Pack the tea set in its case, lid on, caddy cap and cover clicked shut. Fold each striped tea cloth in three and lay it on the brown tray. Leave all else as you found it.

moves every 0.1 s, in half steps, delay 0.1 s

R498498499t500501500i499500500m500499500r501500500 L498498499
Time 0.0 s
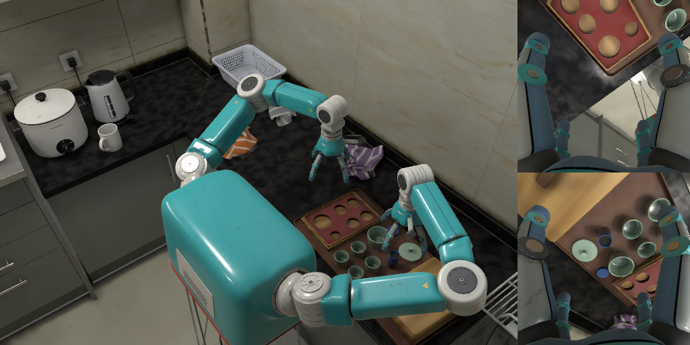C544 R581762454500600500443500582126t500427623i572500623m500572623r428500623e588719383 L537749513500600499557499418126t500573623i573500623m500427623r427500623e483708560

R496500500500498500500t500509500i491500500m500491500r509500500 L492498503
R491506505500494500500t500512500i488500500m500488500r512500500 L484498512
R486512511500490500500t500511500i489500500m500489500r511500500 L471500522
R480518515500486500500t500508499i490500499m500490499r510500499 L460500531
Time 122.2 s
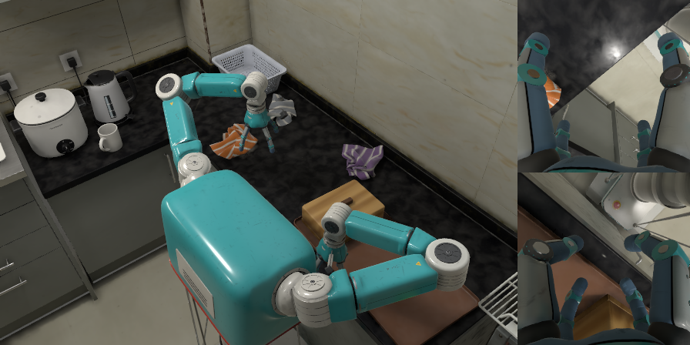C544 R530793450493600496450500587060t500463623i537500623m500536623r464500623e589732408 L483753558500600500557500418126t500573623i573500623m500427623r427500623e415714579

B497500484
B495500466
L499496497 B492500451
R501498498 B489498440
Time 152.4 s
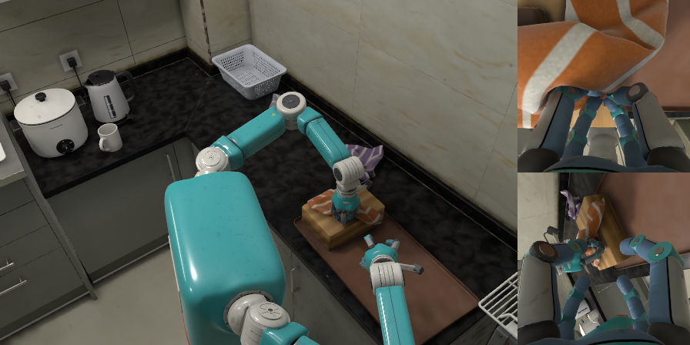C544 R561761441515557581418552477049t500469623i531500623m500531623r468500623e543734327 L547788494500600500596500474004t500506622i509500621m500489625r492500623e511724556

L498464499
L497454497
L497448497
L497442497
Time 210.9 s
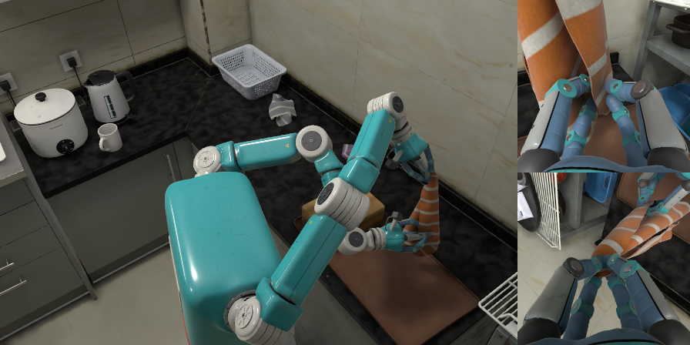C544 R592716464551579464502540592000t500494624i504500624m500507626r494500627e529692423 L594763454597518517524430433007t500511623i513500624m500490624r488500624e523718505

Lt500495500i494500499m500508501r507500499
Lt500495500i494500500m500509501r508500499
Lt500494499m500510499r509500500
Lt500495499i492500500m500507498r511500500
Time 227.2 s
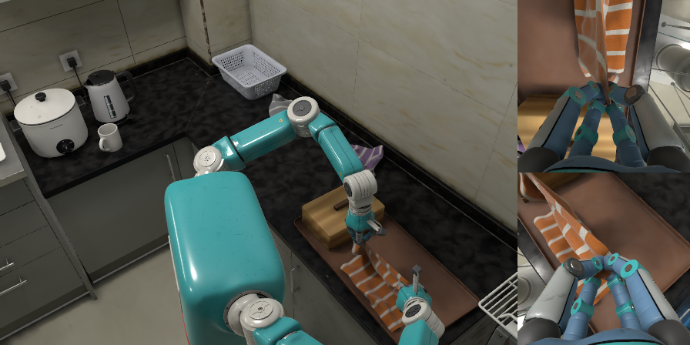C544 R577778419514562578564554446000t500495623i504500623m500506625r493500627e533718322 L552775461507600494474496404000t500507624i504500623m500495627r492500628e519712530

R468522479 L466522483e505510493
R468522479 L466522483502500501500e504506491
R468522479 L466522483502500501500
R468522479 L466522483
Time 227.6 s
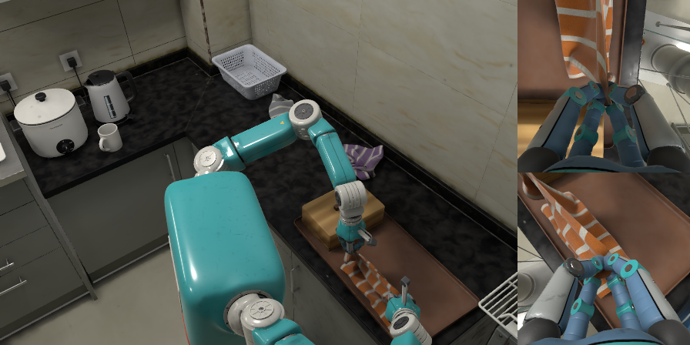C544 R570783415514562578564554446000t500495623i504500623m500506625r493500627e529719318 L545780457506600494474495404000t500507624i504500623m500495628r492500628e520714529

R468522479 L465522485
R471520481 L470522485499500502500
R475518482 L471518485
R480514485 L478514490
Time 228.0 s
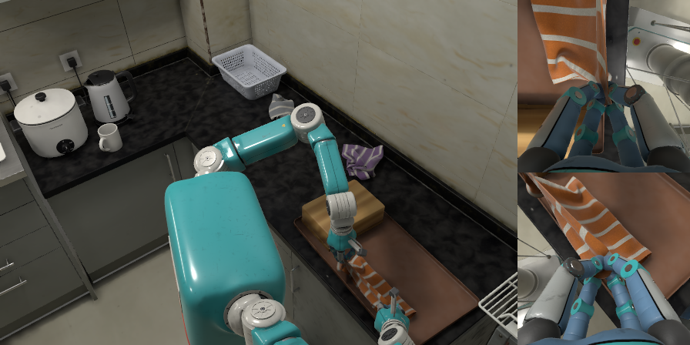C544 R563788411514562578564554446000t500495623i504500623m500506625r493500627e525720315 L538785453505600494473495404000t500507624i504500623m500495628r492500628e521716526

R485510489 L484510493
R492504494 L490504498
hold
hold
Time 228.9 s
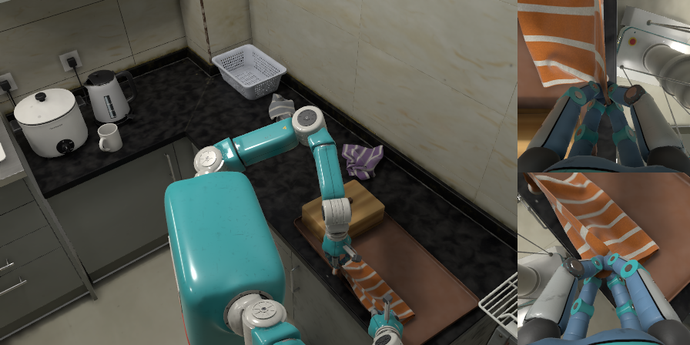C544 R560791409514562578564554446000t500495623i504500623m500506625r493500627e523721313 L535788452503600494473495404000t500507624i504500623m500495628r492500628e522717525

R520520509502494501500 L520520515496500509500
R523522512502492501500 L523522517494500513500
R527522514502492501500 L525522518492500514500
R527518514503492499500 L529520519491500516500
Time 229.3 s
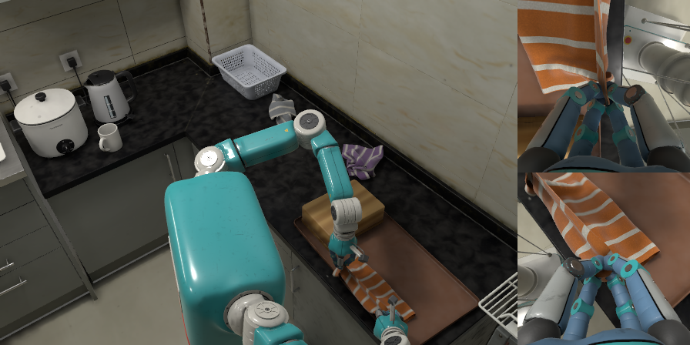C544 R564795411510560579566555449000t500495623i504500623m500506625r493500627e528726315 L539793454495599490474489404000t500507624i504500623m500495628r492500628e523723527

R527514514503492499500 L530518522488500517500
R529514515502494501500 L530516522488500517500
R529512515502494501500e522534514 L530514522488500519500
R529510515503492499500m500455444e519536512 L531514520488500519500e499526506
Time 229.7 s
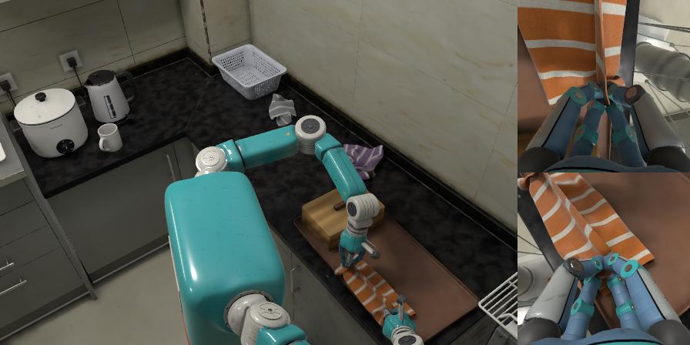C544 R570799415505559581568557454000t500495623i504500623m500506625r493500627e534732319 L546797458483597482476478406000t500507624i504500623m500495628r492500628e523731532

R527510512503492499500e517536516 L531514520488500519500e502538501
R527508514e518532514 L531512520488500519500e501542498
R526510516500496500500 L530516522488500519500
R525506513500496500500 L528512521491500516500
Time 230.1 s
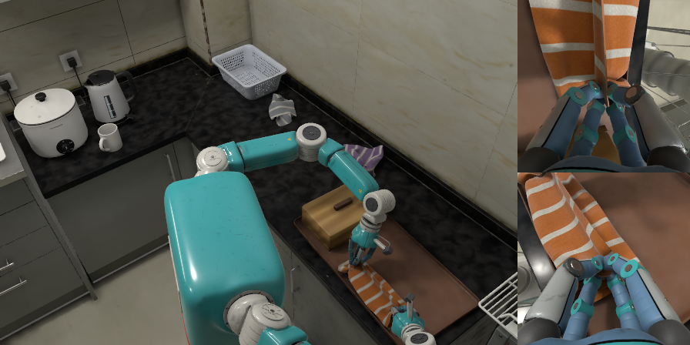C544 R576802418502558582570558458000t500495623i504500623m500506625r493500627e538740321 L552800461470591472479465409000t500507624i504500623m500495627r492500628e524739532

R520504509500496500500 L521510516493500512500
R513502506 L514506513496500509500
R509502504501498498500 L509504508497500507500
R505500502 L504500506
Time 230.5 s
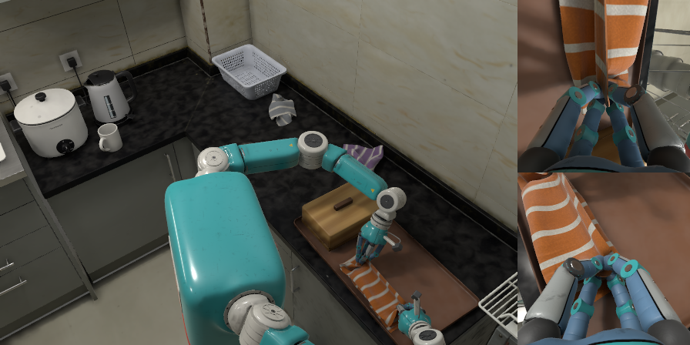C544 R580803420499558582571558460000t500495623i504500623m500506625r493500627e541743325 L557802464461586466483457411000t500507624i504500623m500495627r492500628e524745529

hold
hold
hold
hold
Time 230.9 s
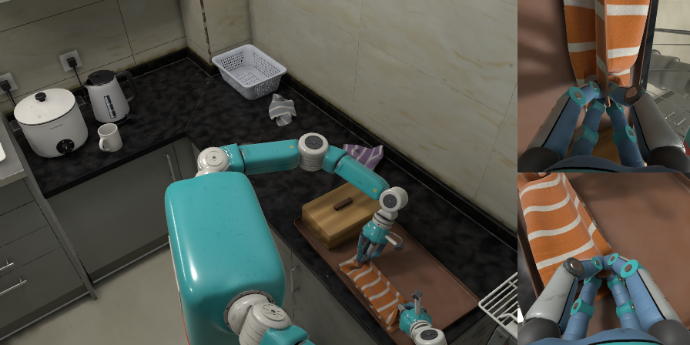C544 R581804421499558582571558460000t500495623i504500623m500506625r493500627e541743325 L558802465459585465484456412000t500507624i504500623m500495627r492500628e524746529

hold
hold
hold
R501498498
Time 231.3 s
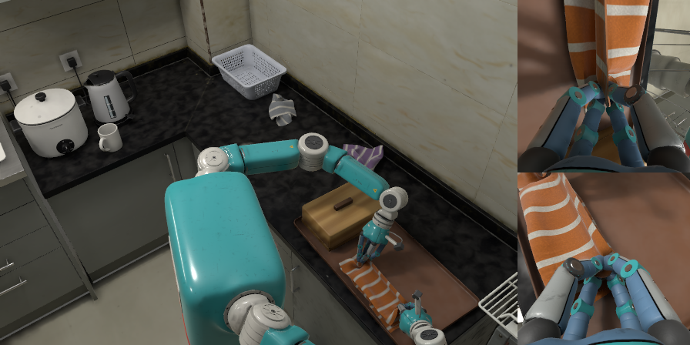C544 R581804421499558582571558460000t500495623i504500623m500506625r493500627e541743325 L558802465459585466484456412000t500507624i504500623m500495627r492500628e524746529

hold
hold
hold
R504500500 L503502503
R508502501 L508504508
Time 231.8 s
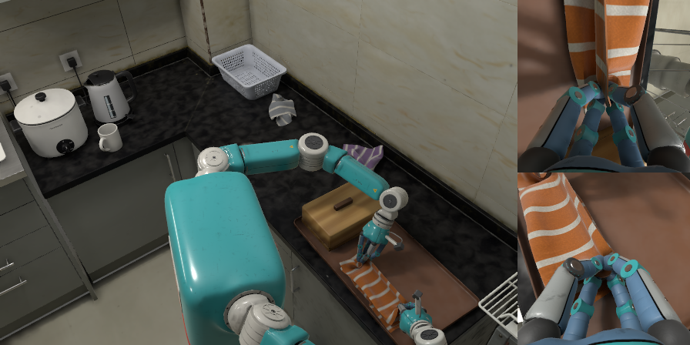C544 R581804421499557582571558460000t500495623i504500623m500506625r493500627e541743325 L558802465459585466484456412000t500507624i504500623m500495627r492500628e524746528

R505502502 L506502507
hold
hold
hold
hold
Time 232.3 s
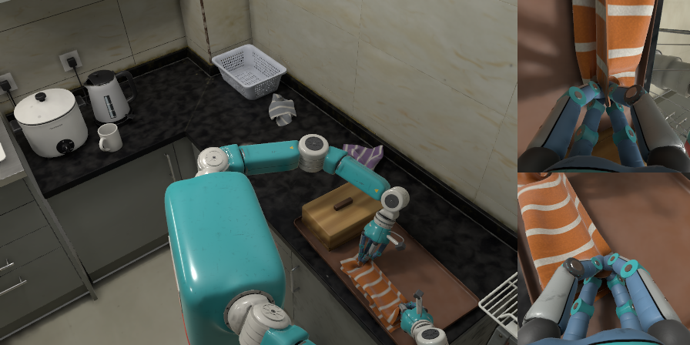C544 R582804421499557582571558460000t500495623i504500623m500506625r493500627e542744326 L560803466459585466484456412000t500507624i504500623m500495627r492500628e524746528

Rt500533469i459500451m500455446r549500442 Lt500465468i461500453m500552442r552500440
Rt500522482i470500471m500466468r538500465 Lt500476480i471500472m500540464r541500463
Rt500502495i495500492m500492490r513500487 Lt500496494i495500493m500518484r516500485
Rt500489500i511500500m500510498r491500496 Lt500509498i512500500m500490495r492500495
Rt500488501i514500501m500512499r489500496 Lt500510499i514500501m500486495r491500494
Rt500488502i514500503m500512500r488500497 Lt500509500i514500502m500485495r490500495
Rt500494501i508500501m500507500r492500499 Lt500504501i508500502m500489499r494500499
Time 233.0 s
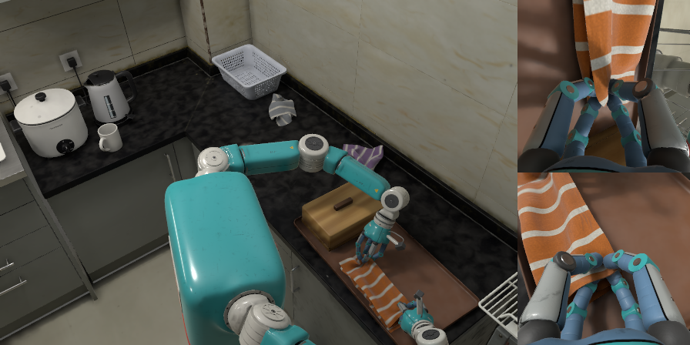C544 R582804421499558582571558460012t500487622i511500622m500512623r489500623e542744326 L559803466459585466484456411010t500514622i511500622m500490623r488500623e524746528

Rt500499500i502500500m500502500r498500500 Lt500500501i502500501m500497501r498500501
Rt500502500i499500500m500499500r501500501 Li499500500m500501502
Li498500500r501500501
Rr501500501 Lm500502501
Ri499500500
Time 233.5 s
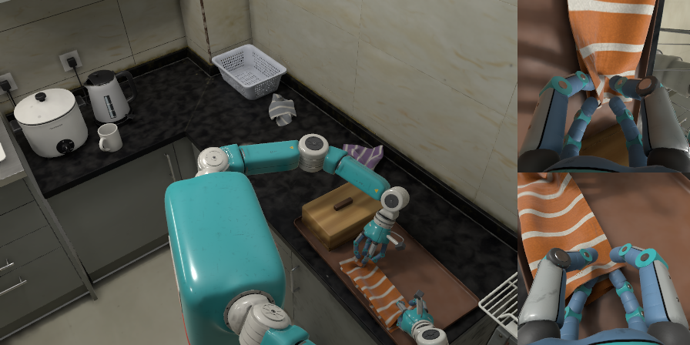C544 R582804421499558582571558460021t500483623i518500623m500517623r483500623e542744326 L559803466459585466484457411021t500517623i517500623m500483623r483500623e524746528

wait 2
R504496495t500498500i502500500m500502501r498500500 L501496503t500502500i502500500m500498500r499500500
R508496491 L506494507
R515494487m500501500 L509490510
R519490482t500497500i504500500m500503500r496500500 L511484514t500504500i504500500m500496500r496500500
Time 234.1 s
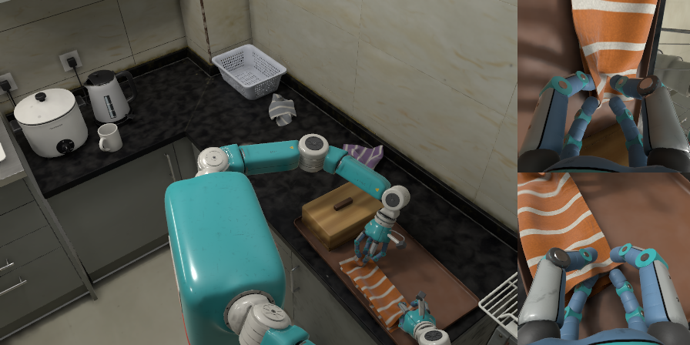C544 R583804420499558582571558460024t500482623i518500623m500518623r482500623e542744326 L561803467459585466484457411023t500518623i518500623m500482623r482500623e524746528

R520486480t500497500i503500500m500503500e495512496 L514476517m500497500
R518478479e492510492 L517468516
R516472479e492502492 L520460515
R516464479t500497500i504500500m500504500r497500500e494490493 L520454515501502498500t500503500i503500500m500496500r496500500
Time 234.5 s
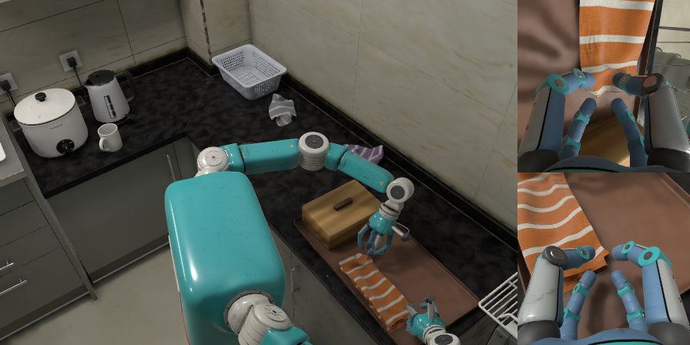C544 R588801416499558582571558460029t500479623i521500623m500521623r479500623e540746325 L564798470459585466484457411030t500522623i521500623m500479623r479500623e525744527

R511456481t500497500r497500500e491480490 L516450514505500493500i503500500
R503450484i503500500e491474490 L510450513509500489500m500497500
R495446487 L505446513514500484500
R492446488 L501446512514500482500
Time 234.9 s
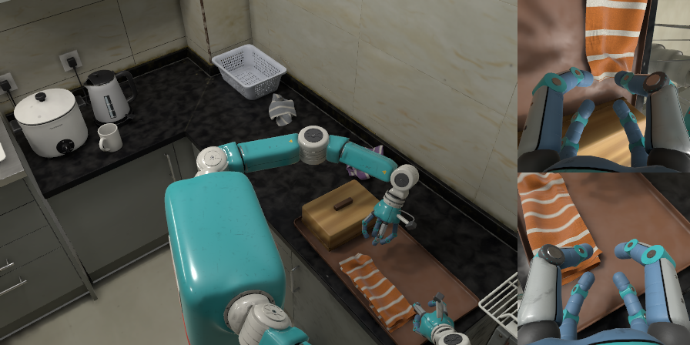C544 R590792412499558582571558460036t500476623i525500623m500524623r476500623e539742322 L568787474464589470481462410036t500525623i524500623m500475623r476500623e525737527

R491448490 L500450509514500484500
R493452490 L502456510513500486500
R495460491 L501462507509500489500
R496468494 L500468504508500491500
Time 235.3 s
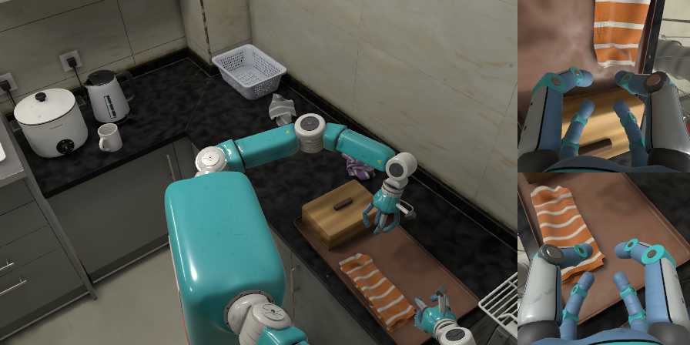C544 R588781409499558582571558460036t500476623i525500623m500525623r476500623e536736320 L569777476475595479477474406036t500525623i524500623m500475623r475500623e523728530

R495474496 L500476504508500492500
R495482496 L500482504504500495500
R496490498
R500494500 L498496499501500498500
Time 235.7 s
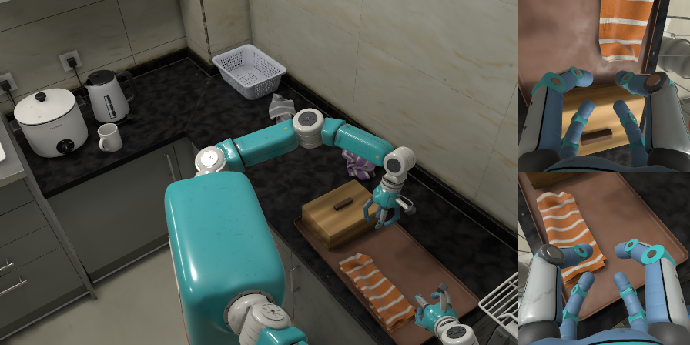C544 R588777408499558582571558460036t500476623i525500623m500525623r475500623e534734319 L569773477480596483476478405036t500525623i524500623m500475623r475500623e522723530

hold
L498496499
Rt500496500i503500500m500503500r496500500 L499496502t500502500i502500500m500498500r498500500
R496494500502500501500t500494500i506500500m500506500r494500500 L497496512503498499500
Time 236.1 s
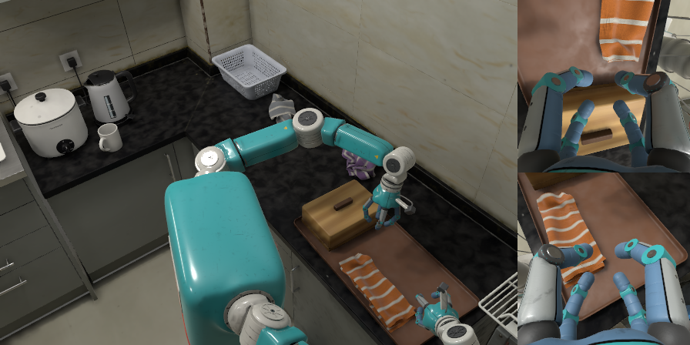C544 R588777408499558582571558460036t500475623i525500623m500525623r475500623e534734319 L569773477480597483476479405036t500525623i525500623m500475623r475500623e522723531

R495488502502502501500 L493496525503494497500
R492480503504504500500 L492494544505490493500
R490474507504506500500 L490492559508488492500
R488470508506506501500 L488492573510486491500
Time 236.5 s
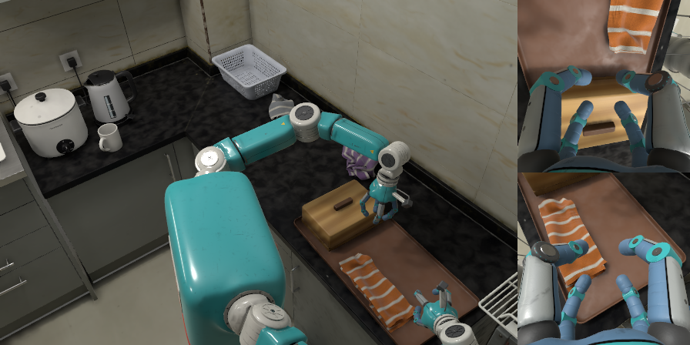C544 R587774409500556583570559460047t500470623i530500623m500530623r470500623e533733318 L568773484484598486481483403040t500527623i526500623m500473623r473500623e520722536

R488464508507506499500 L487490584511482490500
R488462508507508499500 L485490589512480488500
R487462510509508500500 L485490589512482488500
R488462508509508500500 L484490591514482489500e454478556
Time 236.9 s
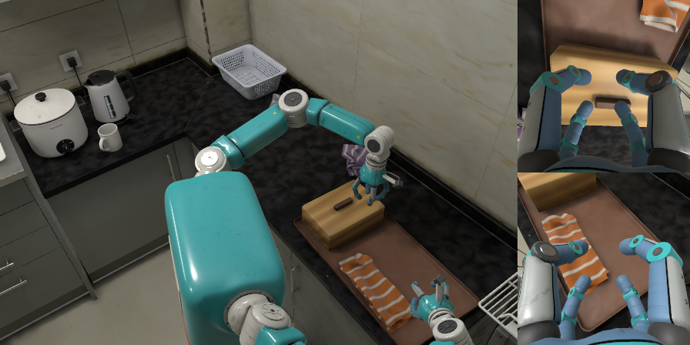C544 R585767411505551586568561459048t500470623i531500623m500531623r470500623e531731316 L566771503494600493493492401040t500527623i526500623m500473623r473500623e513718550

R488464508507508499500 L487492590513480490500e454480550
R487464510507506499500 L487492588510482491500
R487468510507506499500 L488496591508482492500
R490470509507506499500 L490500592504482495500
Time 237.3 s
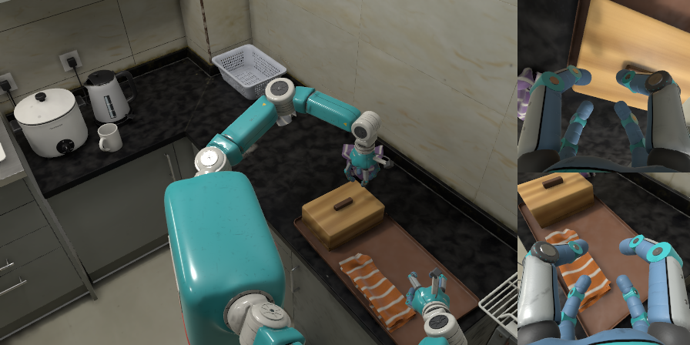C544 R582760413510546588567562459048t500470623i531500623m500531623r470500623e528728315 L564770523502600501507500400040t500527623i526500623m500473623r473500623e503714561

R489472506507506499500 L493502591503482499500
R490476507506506501500 L495504592502484501500
R490478507504504500500 L495506592500484500500
R490476509505504498500 L495508592500482500500
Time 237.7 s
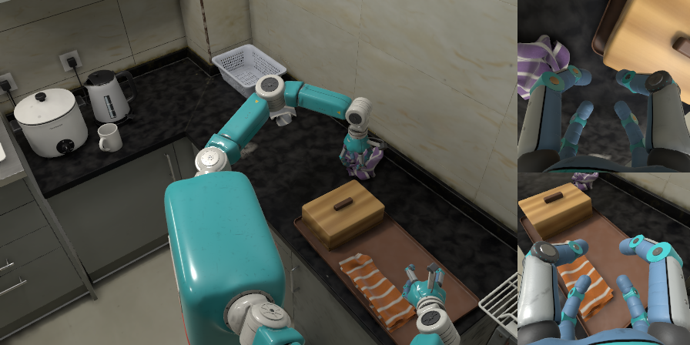C544 R581754415514542590565564459048t500470623i531500623m500531623r470500623e526726314 L563772544503600502520502402040t500527623i526500623m500473623r473500623e495716570

R490476509507506499500 L495506592499484502500
R490478507507506499500 L496506590497484501500e483506514
R490478507505504498500 L497506591497484501500
R490476507505504498500 L497506592500484500500
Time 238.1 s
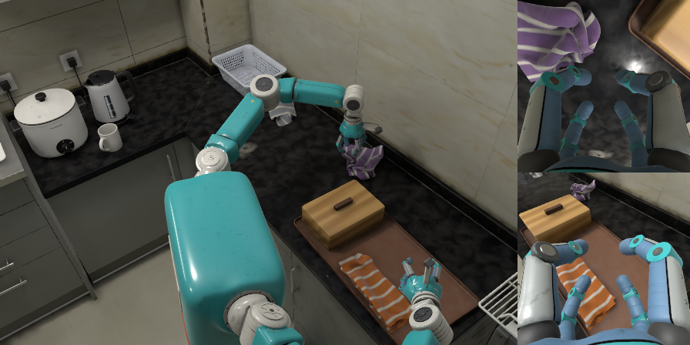C544 R579750417518538591564565460048t500470623i531500623m500531623r470500623e524725313 L563774564502600501532500405040t500527623i526500623m500473623r473500623e490718574

R490476509504504500500 L495506592499482502500
R490478509506506501500 L495506592499482502500
R490480507507506499500 L496506588500484500500
R493480506505504498500 L495506576500486500500
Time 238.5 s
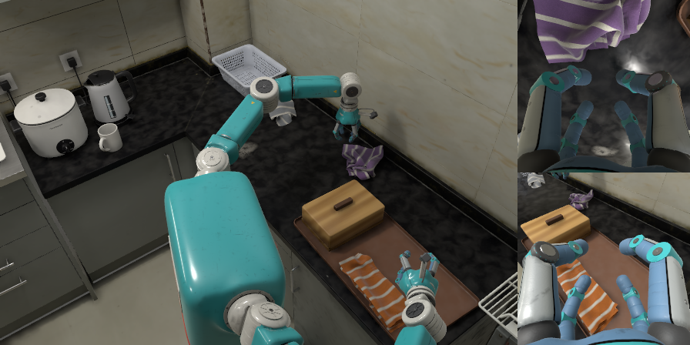C544 R577745419522534591563567460048t500470623i531500623m500531623r470500623e522723312 L562776584501600500544500410040t500527623i526500623m500473623r473500623e489721576

R493482506503502499500 L496504564500488500500
R494486504503502499500 L499502548500492500500
R495490502 L499500532500494500500
L497498516
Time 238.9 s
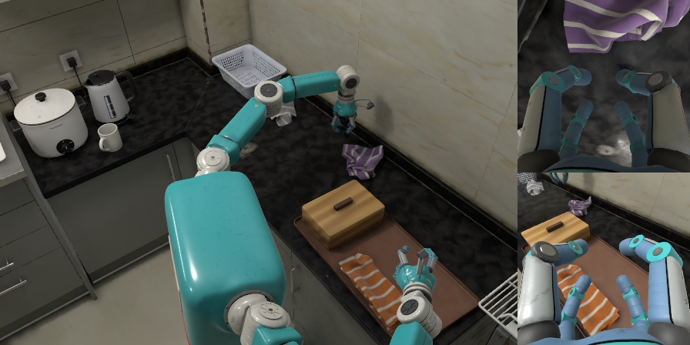C544 R576743420524531592563567460048t500470623i531500623m500531623r470500623e522722312 L562777597500600500551500414040t500527623i526500623m500473623r473500623e492724575

hold
hold
hold
R500502500 L500502500
R500516500e503526499 L500516500e504524502
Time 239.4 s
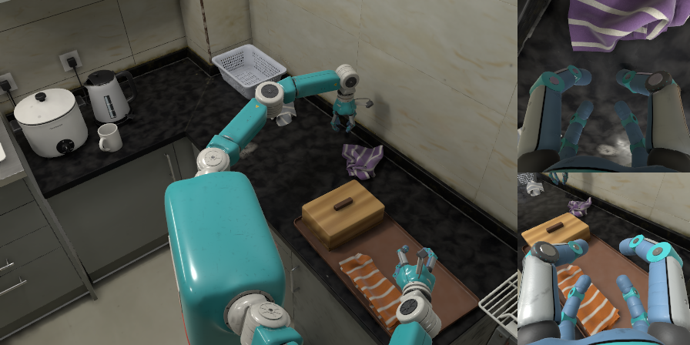C544 R576742420524531592563567460048t500470623i531500623m500531623r470500623e522722312 L562777598500600500552500415040t500527623i526500623m500473623r473500623e493725574

R500534500502502501500e503554497 L500534500499500502500e501548507
R500546500e504570495 L498548499e500562511
R500548500e506570496 L498550499e496562514
R496548498e506568496 L498548499e496560514
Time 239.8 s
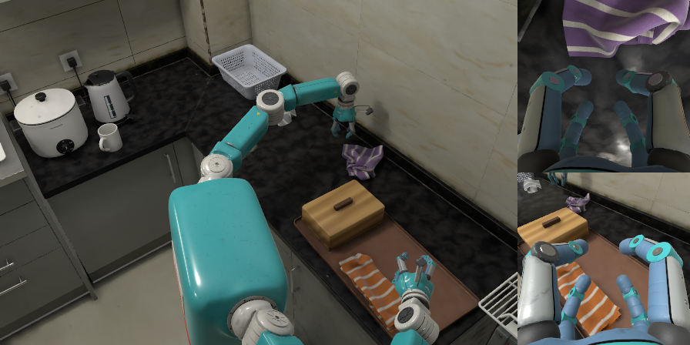C544 R576751420525531592562568460048t500470623i531500623m500531623r470500623e522732312 L562787598499600499552500415040t500527623i526500623m500473623r473500623e493734576

R496542498e504560495 L497542501e496552514
R496530498e503550497 L498528499e495544511
Re503542499 L498510499501500498500e496534509
Le496516505
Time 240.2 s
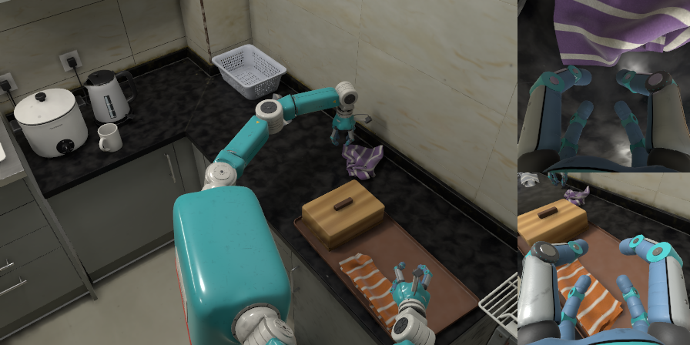C544 R576760420525531592562567460048t500470623i531500623m500531623r470500623e523745311 L562795598500600500552500415040t500527623i526500623m500473623r473500623e493746578

R498494499
L498494499
hold
hold
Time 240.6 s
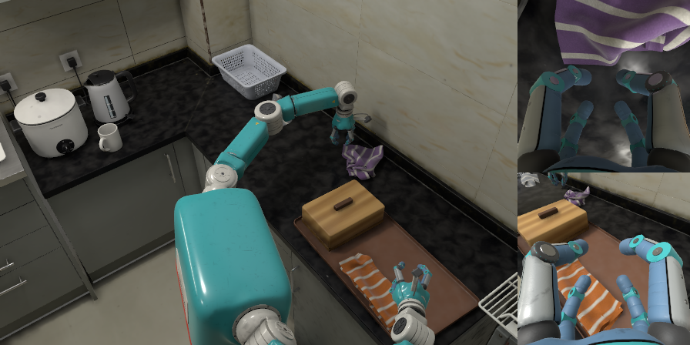C544 R576759420525531592562567460048t500470623i531500623m500531623r470500623e523747311 L562795599500600500552500415040t500527623i526500623m500473623r473500623e492747579

L501502503
L506504507
L512510512
L519512517
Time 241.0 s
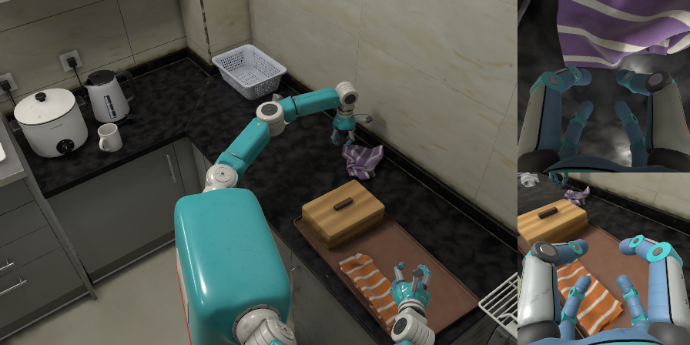C544 R576760420525531592562567460048t500470623i531500623m500531623r470500623e523747311 L563796600500600500552500415040t500527623i526500623m500473623r473500623e493748578

L522514519
L522516519502502501500
L519514517
L512508512500500500500
